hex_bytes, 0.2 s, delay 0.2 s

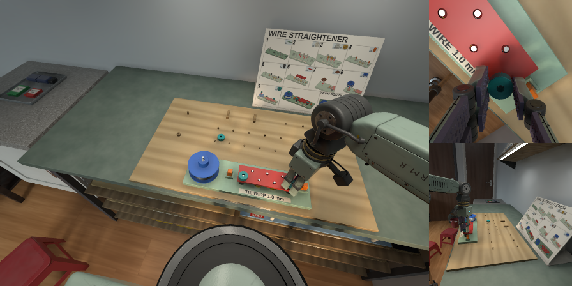R 220 476 247, 0 100 0, 78 0 62, 26. Base. Camera 1316, 0 77 63, 100 0 0

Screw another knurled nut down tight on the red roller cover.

8017F98027FC7FB26BB9D800800800
